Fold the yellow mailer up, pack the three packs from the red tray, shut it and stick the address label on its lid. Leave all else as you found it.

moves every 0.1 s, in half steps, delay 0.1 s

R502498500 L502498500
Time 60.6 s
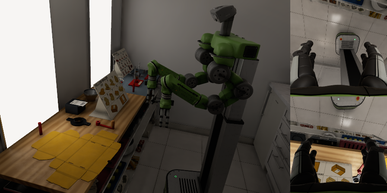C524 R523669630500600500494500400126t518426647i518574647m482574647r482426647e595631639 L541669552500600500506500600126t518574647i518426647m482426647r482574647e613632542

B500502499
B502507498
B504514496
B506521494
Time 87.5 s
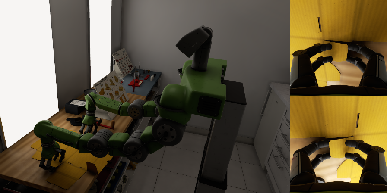C524 R422709551493598483464482409031t518475631i518523631m482523631r482475631e500646537 L395708483506598517464518409032t518525631i518477631m482477630r482525631e464643446

R494460477r500504499 L512462521t500496499r500497499
R492460471t500502499r500501500 L514460527
R490464465 L517462534r500501500
R488472460r500499500 L519472540
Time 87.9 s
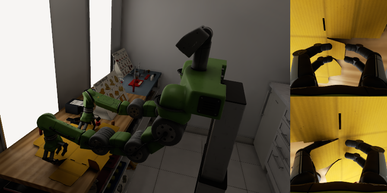C524 R420702547493598484464482409029t518478631i518523631m482523631r482477631e499644535 L397702487506598516464518408029t518522631i518477631m482477630r482522630e465642448

R485478452 L520480544
R484490450r500502499 L523496545
R485500452 L522510543
R486514461496500501500 L518518538504500499500t500500501
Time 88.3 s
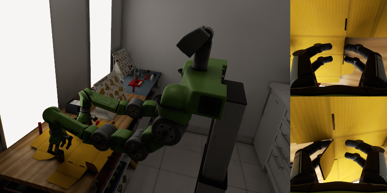C524 R417699538493598484464482409029t518478631i518523631m482523631r482476631e497642531 L400699496506599516464517408028t518521630i518477631m482477630r482523630e466640452

R488524462492500503500 L517524534508498497500
R494532470491500503500 L516532526511500496500
R494530479489500506500 L511530519513500495500
R498528488489500506500 L508530510511500496500t500501500
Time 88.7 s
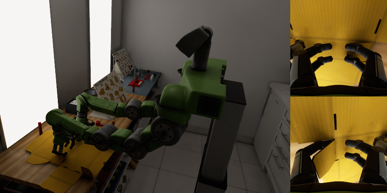C524 R414705531492597479464477409029t518478630i518523631m482523631r482477630e495643529 L403704503509597521464523410028t518522631i518477631m482477630r482523630e467642455

R500526494 L506526504508500499500
R501520497496500501500t500500499 L505520502504500501500
R501510497t500500499 L504516501
R502504499 L504512501t500502501
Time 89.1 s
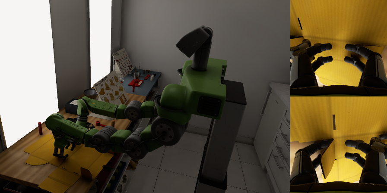C524 R413710530490596474465472411029t518477630i518523631m482523631r482477631e495645530 L403708504510596525465527411029t518522630i518477631m482477630r482523630e467644454

R502496499 L504506499
R505476507506500498500 L501486491496500501500
R508452516511500496500 L498462482491500503500t500502502r500500501
R516432532515500495500t500500501 L490436467487500505500
